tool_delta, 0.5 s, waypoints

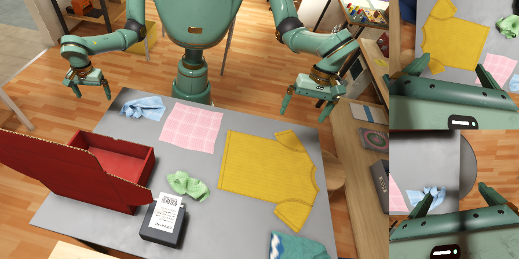R -370 622 643, 0 100 0, -100 0 3, 110. L 371 481 456, -5 98 -21, -97 0 23, 110. Base. Camera 784, 5 79 62, 100 -6 0

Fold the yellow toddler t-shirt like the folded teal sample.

R500500500 L489527498500499498500 B509532489
